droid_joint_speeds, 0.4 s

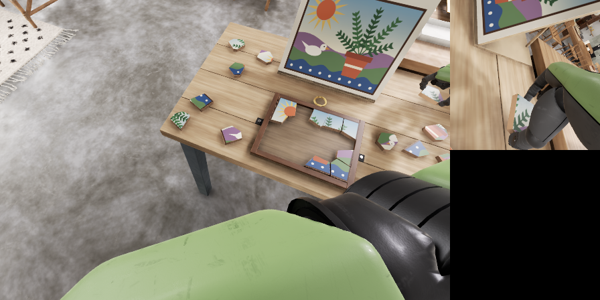R joints -50 93 46 36 74, 343 -751 54, 7 -30 -95, 98 18 1, 37, tips 15 10 124, 16 80 125, 7 45 63, -10 43 56. Torso joints 646. Base. Head -17 64. Camera 109 -19 579, 42 -13 -90, -30 -95 0

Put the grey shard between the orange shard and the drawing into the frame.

[0.00, 0.00, -0.01, 0.01, 0.00, 0.77, 0.000, 0.000, 0.000, 0.000, 0.000, 0.000, 0.000, 0.000, 0.000, 0.000, 0.000, 0.000, 0.100, 0.000, 0.000, 0.000, 0.00, 0.00]
